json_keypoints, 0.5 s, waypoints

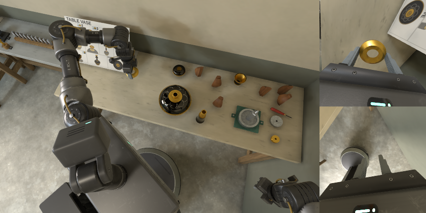R 416 -415 182, 0 -1 -100, 7 -100 1, 34. L 408 473 137, 0 1 -100, 75 66 1, 73. Base. Camera 161 -105 1098, 21 29 -93, 73 -68 -5
{"right": {"points": [416.6, -414.1, 302.0, 414.4, -387.9, 181.9, 418.1, -441.7, 182.2]}, "left": {"points": [407.5, 472.3, 256.8, 443.0, 504.1, 137.2, 373.2, 442.4, 136.4]}, "base": [0.0, 0.0, 0.000]}

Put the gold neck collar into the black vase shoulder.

{"right": {"points": [416.6, -414.8, 302.0, 414.4, -388.4, 181.9, 418.2, -442.2, 182.1]}, "left": {"points": [448.1, 292.3, 310.5, 479.6, 320.2, 190.7, 417.7, 264.6, 190.3]}, "base": [0.2, 0.0, 0.000]}
